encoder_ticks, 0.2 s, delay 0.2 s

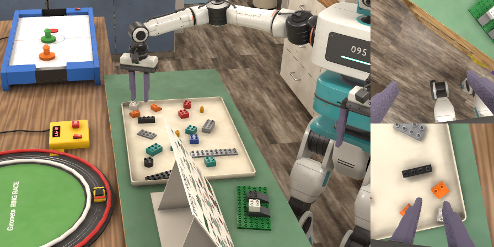R joints 65 88 -76 56 96 -80 -57, 320 -724 74, 0 1 -100, 41 -91 -1, 38. L joints 107 39 -89 108 -74 97 -111, 414 151 253, 0 0 -100, 0 -100 0, 128. Torso joints 329. Base. Camera 1664 483 1042, -69 -51 -51, -60 80 2
2783,3047,1179,2685,3142,1139,1402,38,3264,2497,1039,3273,1207,3155,791,128,329,0,0,2048

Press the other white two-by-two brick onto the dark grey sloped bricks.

2766,2971,1187,2477,3155,1147,1278,38,3264,2496,1039,3272,1207,3156,790,128,329,0,0,2048
